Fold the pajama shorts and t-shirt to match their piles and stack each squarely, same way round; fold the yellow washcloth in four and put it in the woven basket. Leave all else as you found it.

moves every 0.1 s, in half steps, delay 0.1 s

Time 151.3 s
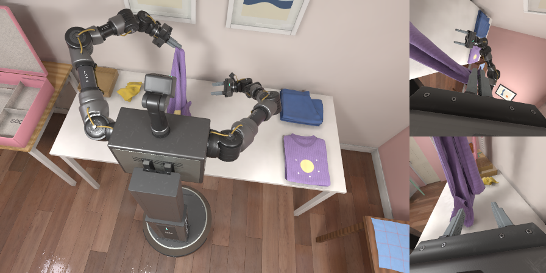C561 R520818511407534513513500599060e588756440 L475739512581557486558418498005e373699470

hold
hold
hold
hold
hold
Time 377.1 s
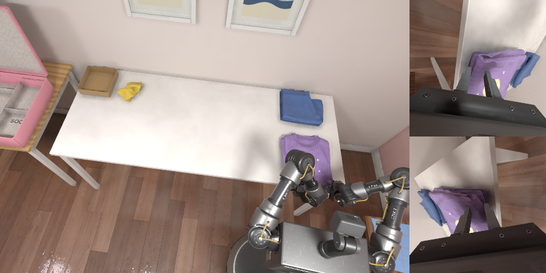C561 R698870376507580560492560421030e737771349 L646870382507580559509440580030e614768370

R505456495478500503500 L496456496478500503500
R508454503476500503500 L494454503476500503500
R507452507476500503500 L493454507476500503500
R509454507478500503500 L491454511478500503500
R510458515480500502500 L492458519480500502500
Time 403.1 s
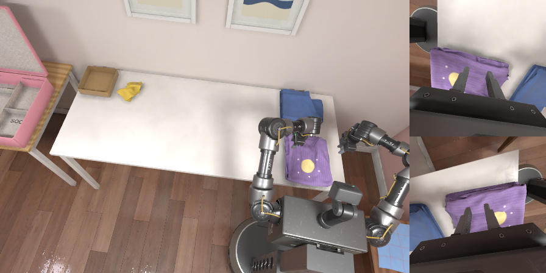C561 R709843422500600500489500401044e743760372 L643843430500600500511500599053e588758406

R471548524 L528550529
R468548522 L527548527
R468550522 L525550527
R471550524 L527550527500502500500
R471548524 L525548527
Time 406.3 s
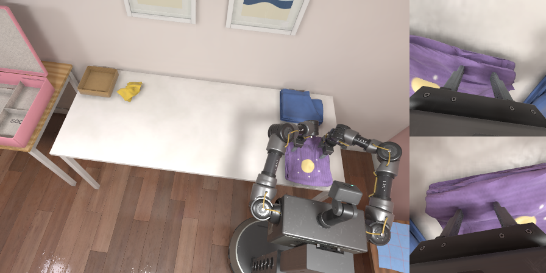C561 R697872431501600500489500401069e732778386 L654872441500600500511500599060e604779412

R500512500 L500514500
R500512500 L500514500
R500512500 L500514500
R500512500 L500514500
R500510500 L500512500
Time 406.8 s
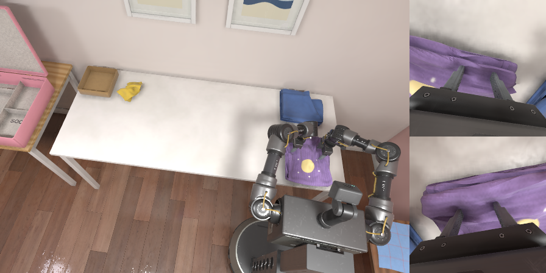C561 R697875431500600500489500401069e732781386 L654875441500600500511500599059e604781412

R500498500 L500498500
hold
hold
hold
hold
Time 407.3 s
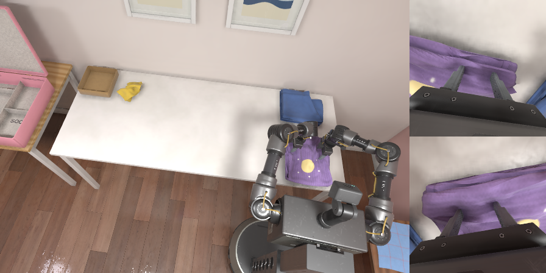C561 R697875431500600500489500401069e732780386 L654875441500600500511500599059e604781412

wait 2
R500504500 L498504500
R500506500 L498506498
hold
L500506500
R500504500
R500506500
hold
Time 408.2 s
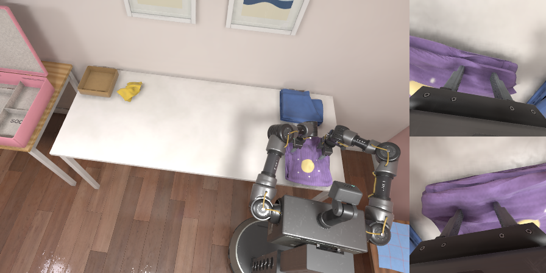C561 R697875431500600500489500401069e732781386 L654875441500600500511500599059e604781412

L500506500
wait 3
R500492500 L498492498
R502474500 L496476498
R504452500 L496454496
R508436497500502502500 L493438495
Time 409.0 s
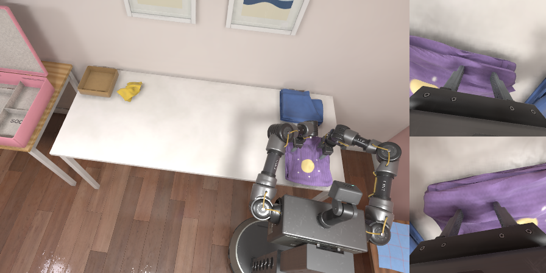C561 R698872431501600500489500401069e732779386 L654872441500600500511500599060e603780412

R513430490 L488432487
R520432485 L482434480
R526438481 L477438475
R531442476 L470440471
R533442472e526456467 L470442467e460450485
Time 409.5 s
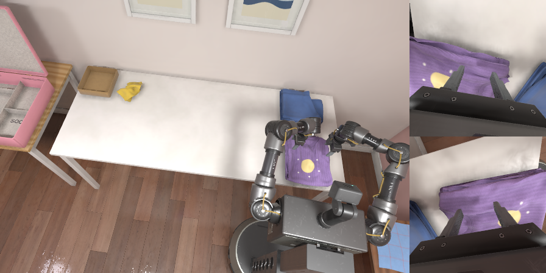C561 R702856428500600500488500401069e737770380 L650856437500600500511500599060e597769410

R535440472 L470442467
R535440472 L468442468
R533444474 L468444468
R526456479 L475454475
R518466484e507470477 L482466482
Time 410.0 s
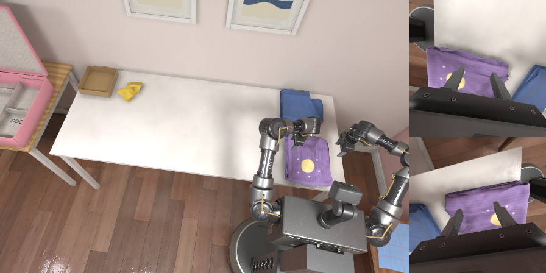C561 R711842421500600500488500401069e744760371 L642842429500600500511500599060e587758406

R511482491e498478486 L491482489
hold
hold
hold
hold
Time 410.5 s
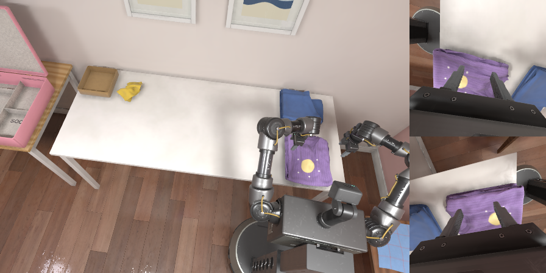C561 R712839420500600500489500401069e745756368 L640839427500600500511500599060e583755404

hold
hold
L500502498
hold
R500498498
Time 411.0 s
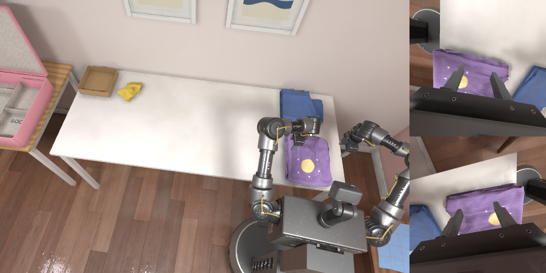C561 R712839420500600500488500401069e745756368 L640839427500600500511500599060e584755405

R500498498
hold
hold
B500500502
B501500506
B502500513
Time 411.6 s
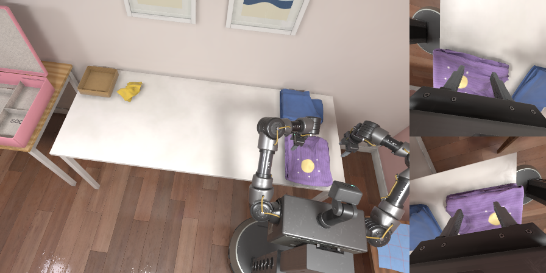C561 R712838419500600500489500401069e745756368 L640839427500600500511500599060e583755405

B503500521
R496500502 L496500500 B503500529
B504500536
B505500542
B506500548
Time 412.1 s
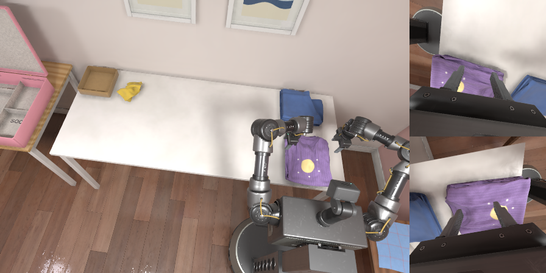C561 R702839427500600500497500400069e739756378 L629839429500600500502500600060e574755401

B507500554
R498500500 L498500500 B508500560
B508500566
B509501570
B510501574
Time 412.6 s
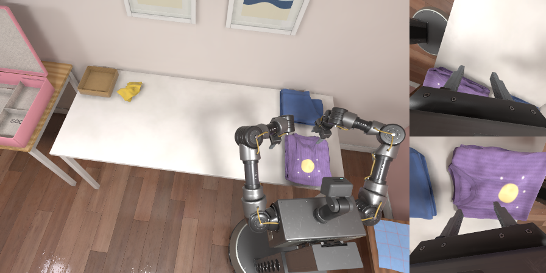C561 R674839442500600500517500402069e720756401 L602839428500600500482500598060e554755390

R498500500500498500500 B510501578
L498500500 B510501579
B510501583
B510501583
R500498498 B511501586
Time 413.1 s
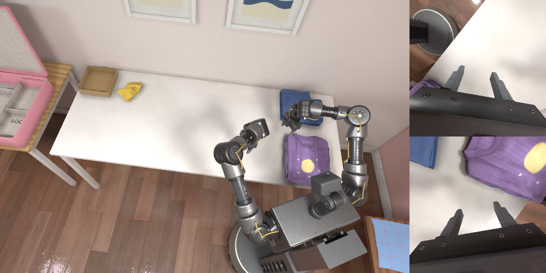C561 R631839452500600499546500411069e686756426 L566839419500600500455500589060e531755368

B511501588
B511501586
B511501586
B511501584
B510501583
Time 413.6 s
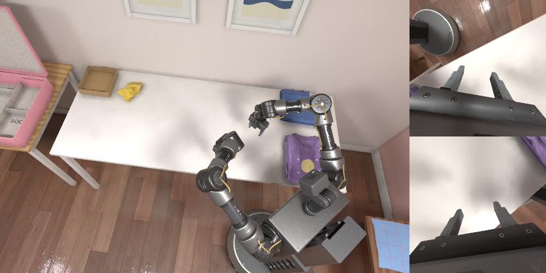C561 R582839448500600499571500430069e643756441 L531839396500600500429500570060e513755338

B510501580
B510501578
B510501575
B509501570
R502500500 B508501564
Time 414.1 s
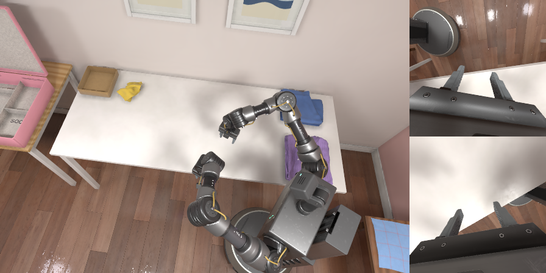C561 R540839431500600500588500453069e600756443 L506839367500600500412500547060e506755306

B507501560
B507501554
L502500502 B506501549
B505501542
R502500502 B504501536
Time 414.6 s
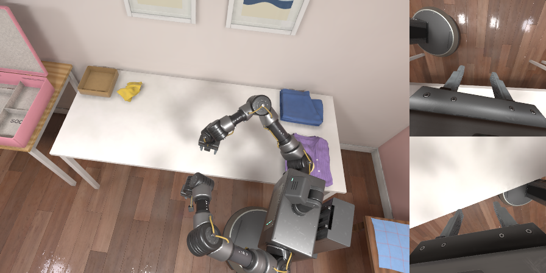C561 R512839410500600500597500475069e566756434 L494839340500600500403500525060e508755279

B504501529
R502498502 L502498502 B503500521
B502500514
R502500504500502500500 L500500504 B500500507
B502500502
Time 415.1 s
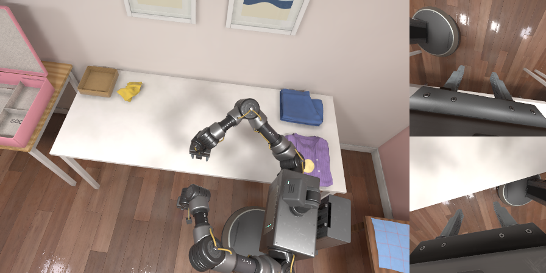C561 R503839401500600500598500483069e557756431 L491839330500600500402500517060e510755272

B506500500
B512500500
B518500499
L496502498 B524500498
B529500498
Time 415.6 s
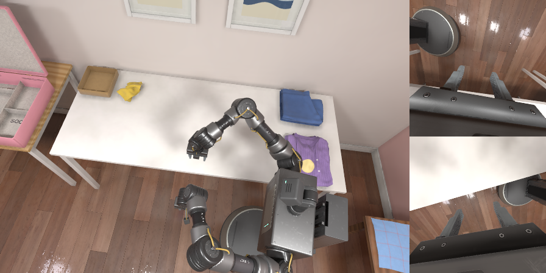C561 R498838402500600500598500483069e549756432 L485839330500600500401500517060e503755273

B535500498
B540500498
B545500498
B549500499
B554500499
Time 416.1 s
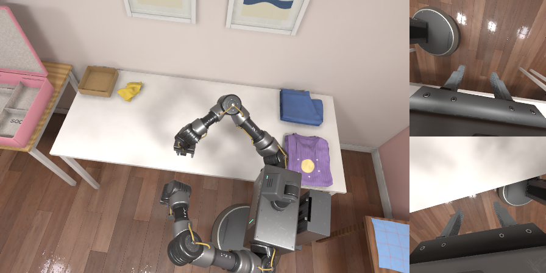C561 R480838407500600500598500483069e534756436 L468839335500600500401500517060e487755277

B558500499
B562500499
B565500500
B568500500
B571500500
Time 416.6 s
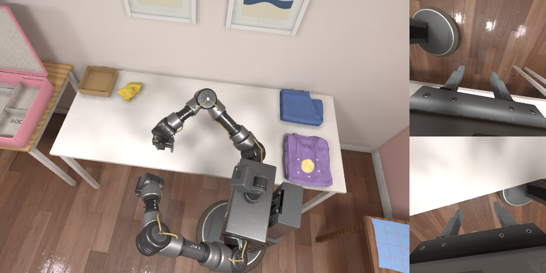C561 R450838415500600500598500482069e504756444 L438839343500600500401500517060e457755285

B573500500
B575500500
B576500500
B577500500
B576500500
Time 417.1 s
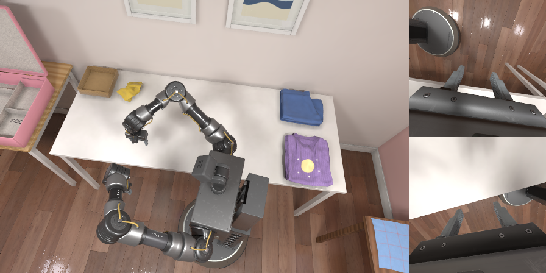C561 R413839425500600500598500482069e466756454 L401839353500600500401500517060e420755295

B576500500
B575500500
B575500500
B573500500
B571500500
